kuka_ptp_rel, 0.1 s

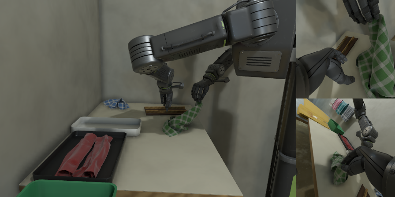R joints 79 86 -128 141 54 -7 -8, 276 -159 122, 12 28 -95, 37 88 30, 0, tips 13 38 102, 19 47 105, 4 46 104, -11 42 103, -24 44 92. L joints 73 21 -105 103 58 -36 15, 410 -84 86, 3 -3 -100, -21 98 -3, 50, tips 12 -8 104, 17 -70 105, 3 -71 105, -11 -71 102, -23 -73 92. Torso joints 833. Base. Camera 66 878 373, 41 -88 -24, -90 -43 2

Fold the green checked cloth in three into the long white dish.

L: PTP_REL {A1 -1.17, A2 -1.11, A3 0.02, A4 -0.78, A5 -1.61, A6 -0.18, A7 0.95}
L: GRIP(50.2)
